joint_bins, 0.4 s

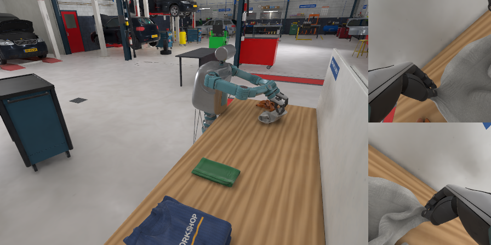R joints 92 22 -92 89 39 -81 89, 628 -105 915, 12 -3 -99, 95 -28 12, 0, tips 19 40 123, 20 57 125, 5 53 123. L joints 75 22 -69 86 28 -78 63, 641 101 892, 11 1 -99, -99 -7 -11, 0, tips 15 -38 125, 22 -53 126, 4 -51 126. Torso joints 261. Base. Camera 677 -1807 1623, -43 78 -45, 88 47 -3

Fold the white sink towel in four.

130 146 127 150 125 149 105 0 128 128 128 128 128 128 128 128 128 131 140 126 153 130 124 130 0 128 128 128 128 128 128 128 128 128 129 128 128 128
